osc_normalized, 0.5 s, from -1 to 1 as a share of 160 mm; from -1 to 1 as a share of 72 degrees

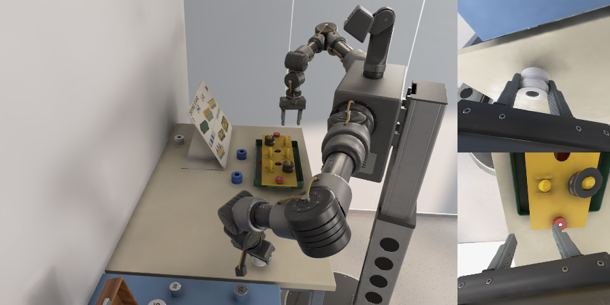R 380 -330 129, 0 1 -100, 87 50 0, 62. L 239 429 36, -8 -50 -86, 99 -17 0, 45. Base. Camera -10 1181 838, 37 -79 -49, -90 -43 0

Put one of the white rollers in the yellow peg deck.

[0.000, 0.000, 0.000, 0.000, 0.000, 0.000, -0.13, 0.026, 0.172, 0.303, 0.000, 0.000, 0.000, 0.36, 0.000, 0.000, 0.000]
